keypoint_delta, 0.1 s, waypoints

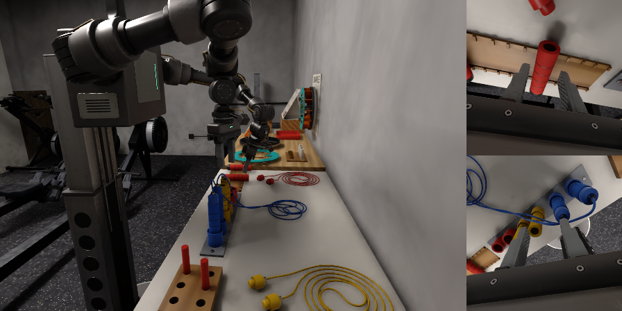R -26 231 786, 3 100 -2, -56 0 -83, 45. L 49 404 1236, -33 94 5, -15 0 -99, 42. Base. Camera 474, -1 26 96, 100 2 0

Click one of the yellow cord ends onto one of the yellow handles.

R524505438522501476479500505 L500499500500501498501501498 B500500500
